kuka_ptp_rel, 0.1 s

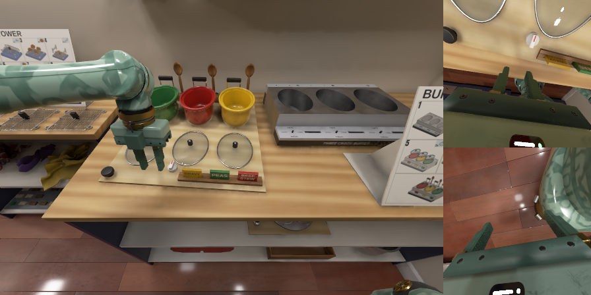R joints 31 32 -123 57 -141 21 -110, 83 -323 363, -26 0 -97, -1 100 0, 110. L joints 116 41 -100 108 146 -112 98, 448 176 943, -21 2 -98, -8 -100 -1, 34. Torso joints 234. Base. Head -1 46. Camera 192 -2 1269, 70 -1 -72, -1 -100 0

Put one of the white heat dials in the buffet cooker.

R: PTP_REL {A1 -0.12, A2 0.08, A3 0.18, A4 0.06, A5 -0.40, A6 0.03, A7 0.20}
L: PTP_REL {A1 0.13, A2 0.08, A3 0.00, A4 0.32, A5 0.01, A6 0.05, A7 0.20}
SET_base({forward 9.3, left -3.7, turn_left -0.08})
